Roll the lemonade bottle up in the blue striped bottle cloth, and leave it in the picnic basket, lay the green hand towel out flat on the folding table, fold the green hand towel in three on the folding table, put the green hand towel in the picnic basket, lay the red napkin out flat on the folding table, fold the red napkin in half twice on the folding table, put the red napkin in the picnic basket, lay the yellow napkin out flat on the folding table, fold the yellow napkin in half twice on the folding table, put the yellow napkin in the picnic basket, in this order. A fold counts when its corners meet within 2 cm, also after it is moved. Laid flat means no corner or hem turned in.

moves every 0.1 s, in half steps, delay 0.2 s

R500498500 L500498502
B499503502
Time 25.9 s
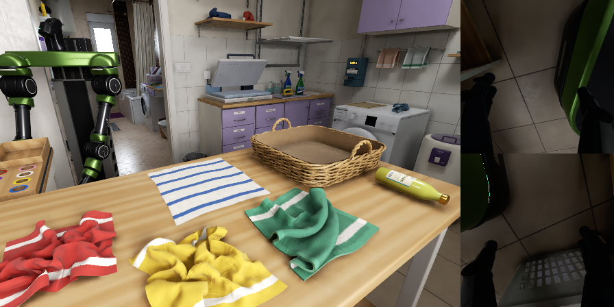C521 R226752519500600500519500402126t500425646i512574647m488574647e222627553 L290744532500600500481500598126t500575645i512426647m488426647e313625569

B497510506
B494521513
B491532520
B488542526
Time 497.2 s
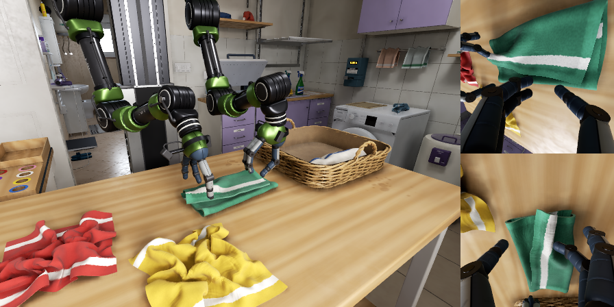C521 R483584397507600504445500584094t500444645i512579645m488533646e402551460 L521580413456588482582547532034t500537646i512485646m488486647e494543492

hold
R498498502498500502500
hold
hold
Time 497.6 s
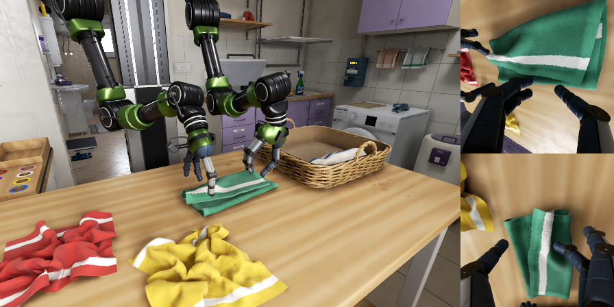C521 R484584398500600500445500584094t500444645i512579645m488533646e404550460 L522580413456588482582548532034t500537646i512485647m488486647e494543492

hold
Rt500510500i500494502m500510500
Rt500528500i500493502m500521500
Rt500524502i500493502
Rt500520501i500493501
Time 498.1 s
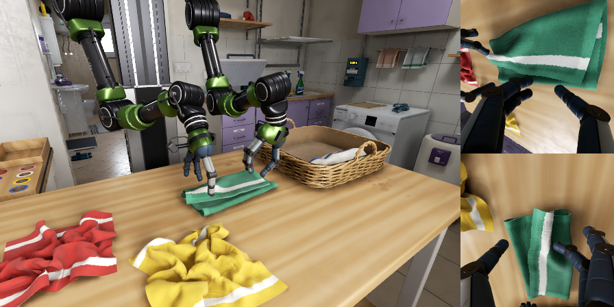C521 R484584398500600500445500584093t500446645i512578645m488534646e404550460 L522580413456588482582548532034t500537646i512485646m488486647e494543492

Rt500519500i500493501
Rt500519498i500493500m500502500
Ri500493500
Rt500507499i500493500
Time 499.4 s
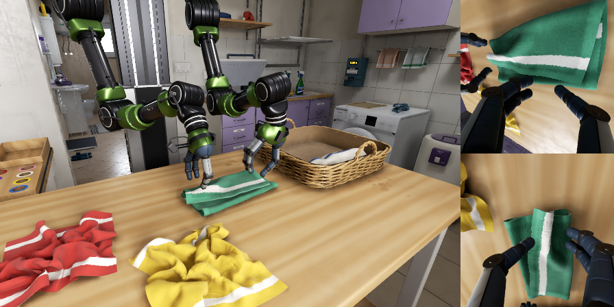C521 R483584398500600500446500584049t500488645i512554646m488554646e404550460 L522580413456588482582548532034t500537646i512485647m488486647e494543492

R482496491513542496500
R483496493513542496500
R483496493513542496500
R483496493513542496500
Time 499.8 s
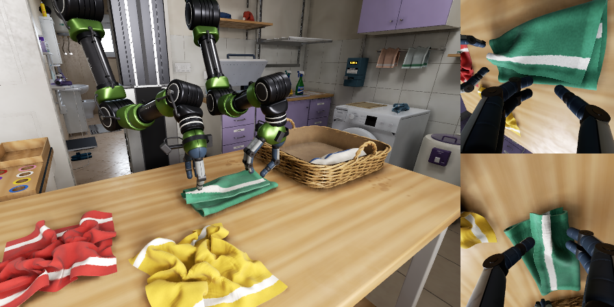C521 R481583397503600507465495594049t500488645i512554646m488554646e405549458 L522580413456588482582548532034t500537646i512485646m488486647e494543492

R484496490515542495500
R484498490516542497500
R485498492516544497500
R483500493514544498500
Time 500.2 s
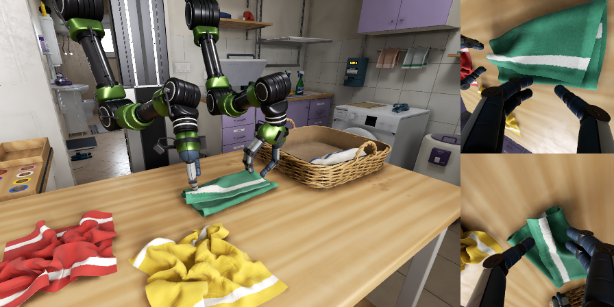C521 R479583396508599513487488598049t500488645i512554646m488554646e406549456 L521580413456588482582548532034t500537646i512485646m488486647e494543492

R485498494513544496500
R483498493514542498500
R485498492518538499500
R485500492525534504500
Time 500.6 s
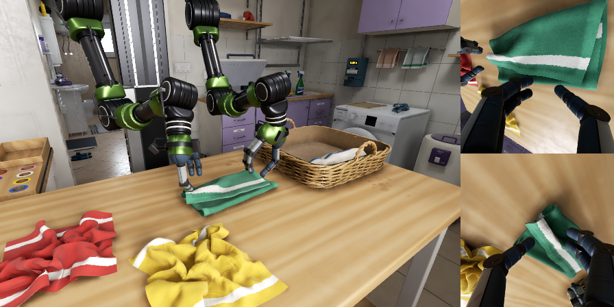C521 R477583394514597519510480597049t500488645i512554646m488554646e406548454 L522580413456588482582548532034t500537646i512485647m488486647e494543492

R485502492529532505500
R485504492532530507500
R483504493532528509500
R483506493534528509500
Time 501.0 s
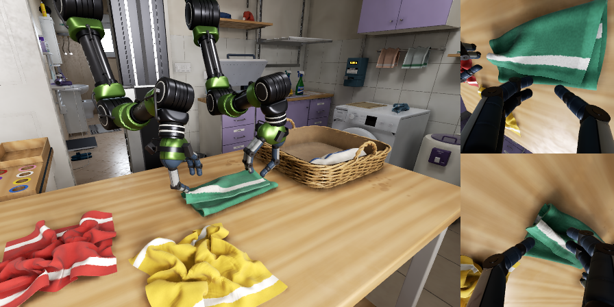C521 R475583393518595527530469590049t500488645i512554646m488554646e408546450 L521580413456588482582548532034t500537646i512485646m488486647e494543492

R483508495534528509500
R483510495534530509500
R485512496534530509500
R487512496534530509500
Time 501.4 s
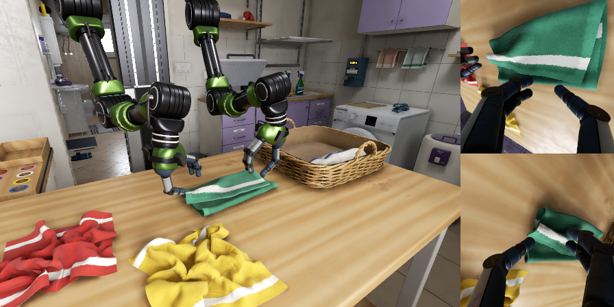C521 R472584392519589541545455577049t500488645i512554646m488554646e411543444 L521580413456588482582548532034t500537646i512485647m488486647e494543492

R489514498532528507500
R492514499530526507500
R494518501523520504500
R496522501518514501500
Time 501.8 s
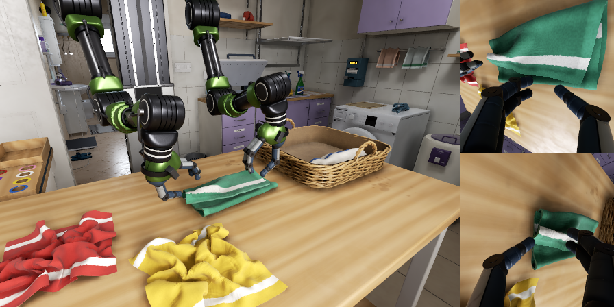C521 R470586392523581554558445559049t500488645i512554646m488554646e412540438 L521580413456588482582547532034t500537646i512485646m488486647e494543492

R498528500514510498500
R498532500512508496500
R498530502510508496500
R498526502508506497500
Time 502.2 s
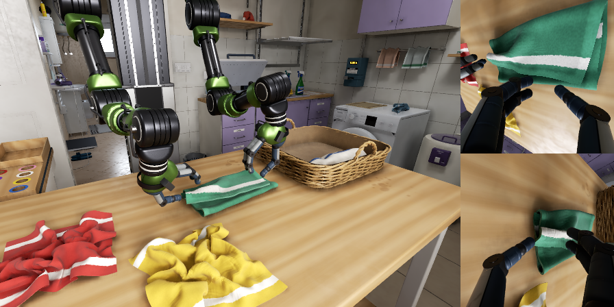C521 R470590392527575561564439547049t500488645i512554646m488554646e412537434 L521580413456588482582547532034t500537646i512485646m488486647e494543492

R505518505
R507512507502502500500
R507506507
hold
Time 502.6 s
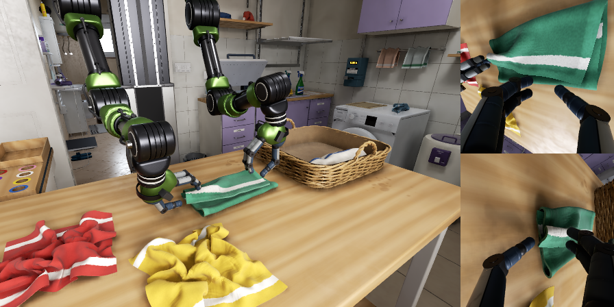C521 R470594392530571563565436541049t500488645i512554646m488554646e412537433 L521580413456588482582547532034t500537646i512485646m488486647e494543492

hold
R500500502
hold
hold
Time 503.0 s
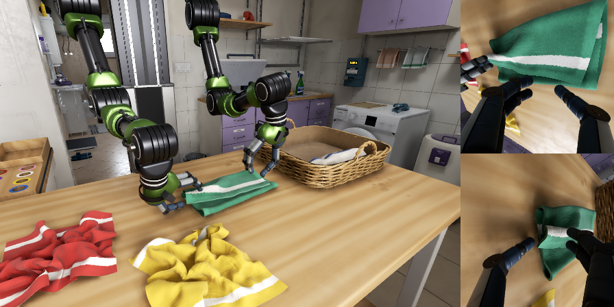C521 R471595392530571563565436541049t500488645i512554646m488554646e413536433 L521580413456588482582548532034t500537646i512485646m488486647e494543492

R501500504
R503500508
R506500509
R508500511
R508500509
R508498509
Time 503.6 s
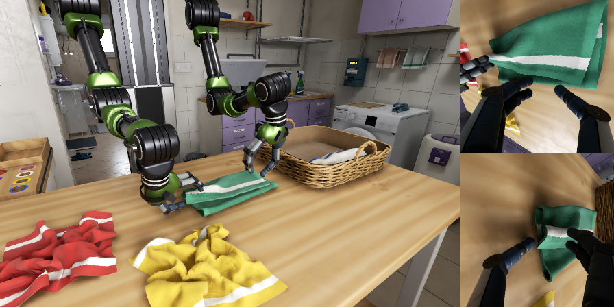C521 R472595393530571563565436541049t500488645i512554646m488554646e413536433 L521580413456588482582547532034t500537646i512485646m488486647e494543492

R510498509
R510496509
R509496507
R507494507
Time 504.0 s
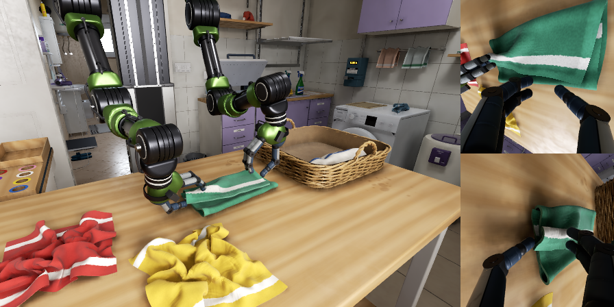C521 R473595394530571563565436541049t500488645i512554646m488554646e414536433 L521580413456588482582547532034t500537646i512485647m488486647e494543492

R507490505
R505488505
hold
hold
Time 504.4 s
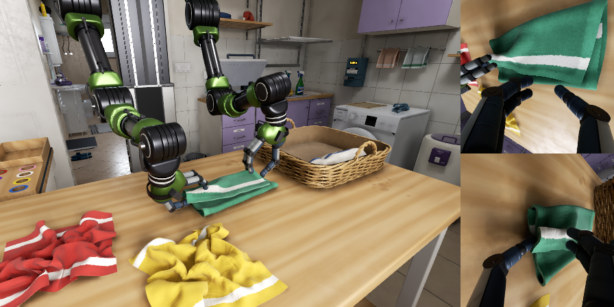C521 R475595395530571563565436541049t500488645i512554646m488554646e414536434 L521580413456588482582548532034t500537646i512485646m488486647e494543492

hold
hold
R498496500
R498492500
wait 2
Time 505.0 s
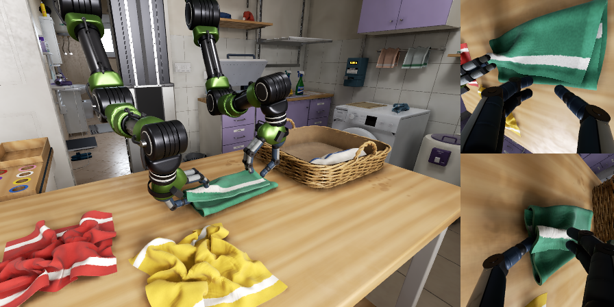C521 R475594395530571563565436541049t500488645i512554646m488554646e415536434 L521580413456588482582548532034t500537646i512485647m488486647e494543492

hold
hold
Rt500503500i500480500m500481500
Ri500482501m500482501
Rt500503500i500478499m500478499
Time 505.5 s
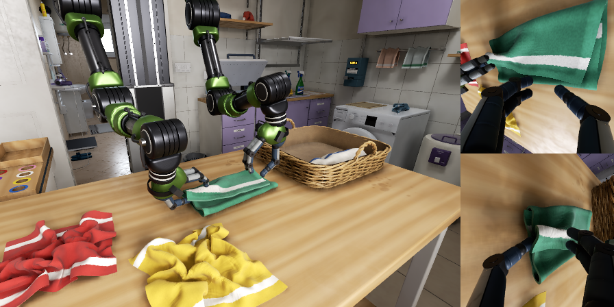C521 R475593395530571563565436541049t500488645i512554646m488554646e415536434 L521580413456588482582548532034t500537646i512485646m488486647e494543492

Ri500479497m500479497
Ri500479496m500479496
Ri500480494m500480494
Ri500481493m500481493
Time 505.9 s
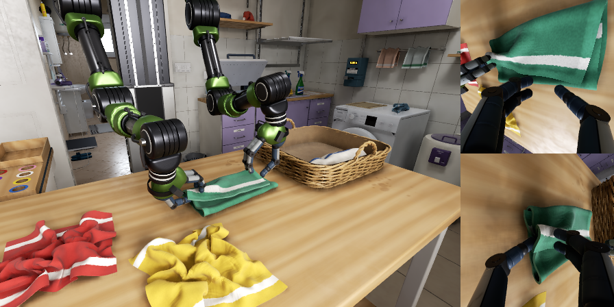C521 R475593395530571563565436541023t500491645i512531646m488531646e415536434 L521580413456588482582548532034t500537646i512485647m488486647e494543492

Ri500483494m500483494
Ri500485495m500485495
Ri500486495m500486495
Ri500487495m500487495
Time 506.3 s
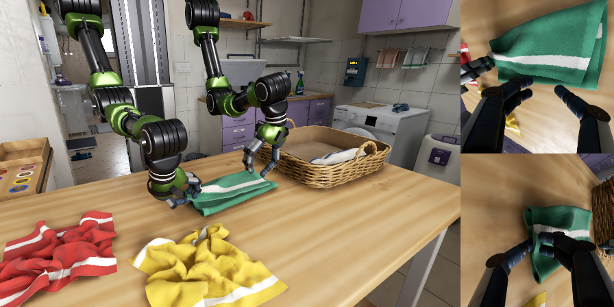C521 R475593395530571563565436541000t500491646i512508639m488507639e415536434 L521580413456588482582548532034t500537646i512485647m488486647e494543492

hold
hold
Rm500494496
Rt500513495i500492493m500492493
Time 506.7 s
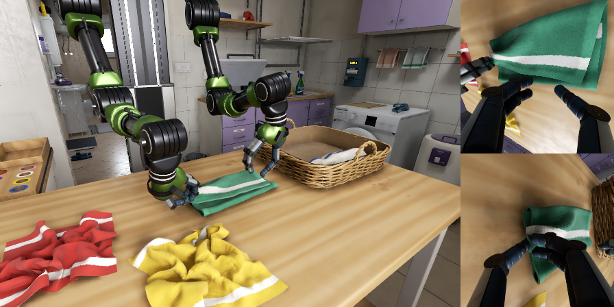C521 R475593395530571563565436541000t500486647i512497637m488498637e415536434 L521580413456588482582548532034t500537646i512485647m488486647e494543492

Rt500518491
Rm500493494
Rt500517492
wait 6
R498494500
R498488500
R500486498
R500484498
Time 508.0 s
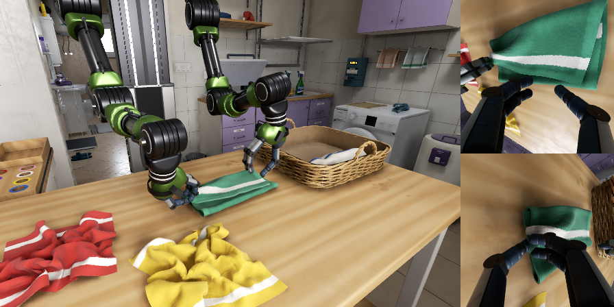C521 R475593395530571563565436541000t500487646i512497635m488497635e415536434 L521580413456588482582548532034t500537646i512485646m488486647e494543492

R501486496496502499500
R503486495492504499500
R507488495488506500500
R511488494484508501500
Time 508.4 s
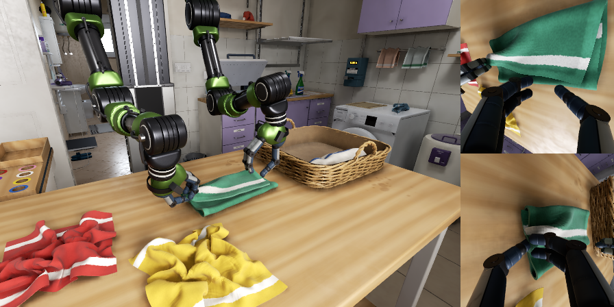C521 R476591394531572562565436541000t500487646i512497635m488497635e415536433 L521580413456588482582548532034t500537646i512485647m488486647e494543492

R513490494482510499500
R515492493482510499500
R517496493484510499500
R517498493484508499500
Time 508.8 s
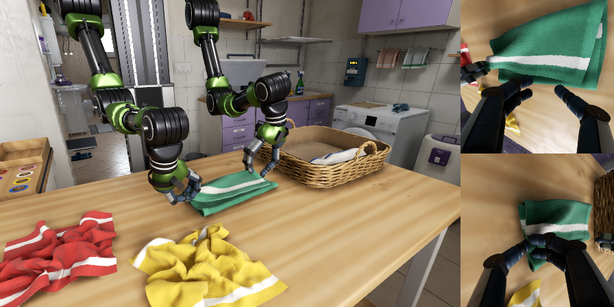C521 R478589393534577555567440544000t500487646i512497635m488497635e414537435 L521580413456588482582548532034t500537646i512485646m488486647e494543492

R517498491484508499500
R517498491484506499500
R519500491484506499500
R519500493486506500500
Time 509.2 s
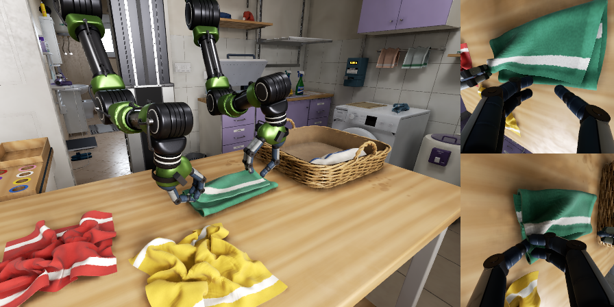C521 R481589391536581546569443546000t500487646i512497635m488497635e414538438 L521580413456588482582548532034t500537646i512485647m488486647e494543492

R513500496490506500500
hold
hold
hold
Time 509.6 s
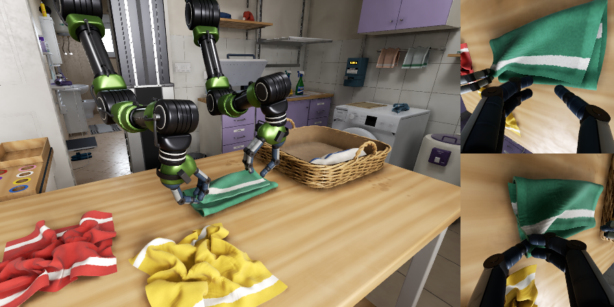C521 R484589389538584539570447547000t500487646i512497635m488497635e415539439 L521580413456588482582548532034t500537646i512485647m488486647e494543492

hold
R502500500494500503500
R506500499487500508500
R510500500484500511500
R512498500482498511500
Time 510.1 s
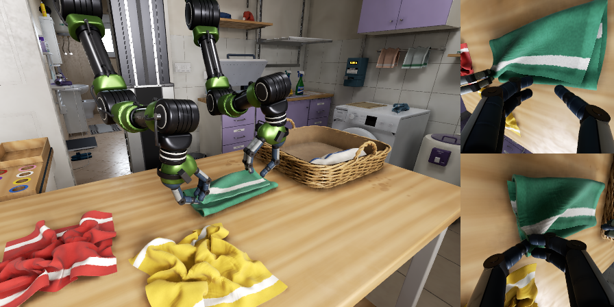C521 R484590389538585537571448548000t500487646i512497635m488497635e415539439 L521580413456588482582547532034t500537646i512485646m488486647e494543492

R512500500482498511500
R510500500480498513500
R510502500480498515500
R510502500480498515500
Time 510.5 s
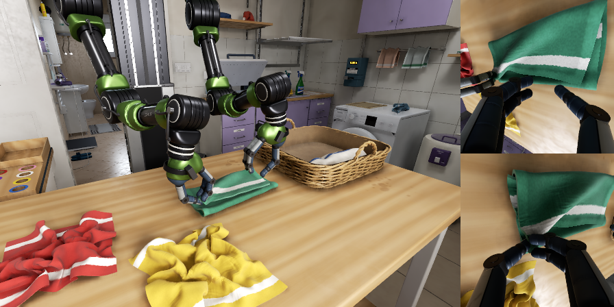C521 R486590389532590529573457553000t500487646i512497635m488497635e417539441 L522580413456588482582548532034t500537646i512485647m488486647e494543492

R510502500481498517500
R508502501480496515500
R506502501486498512500
hold
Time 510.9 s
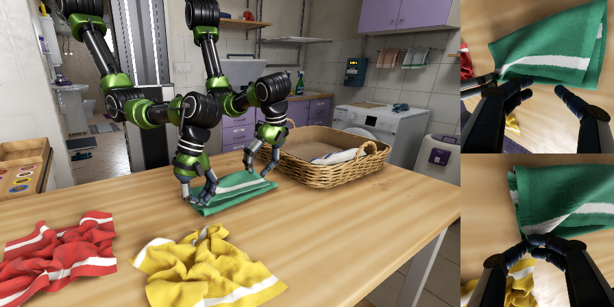C521 R487591388523595519576470558000t500487646i512497635m488497635e420538443 L521580413456588482582548532034t500537646i512485646m488486647e494543492

hold
hold
hold
hold
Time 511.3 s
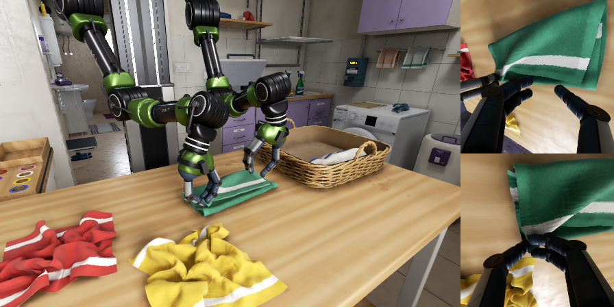C521 R488591388519597515577476560000t500487646i512497635m488497635e422537444 L522580413456588482582548532034t500537646i512485647m488486647e494543492

hold
Rt500484500i500513508m500513508
Rt500483500
Rt500482500
Rt500480500i500510506m500509506
Ri500507505m500507505
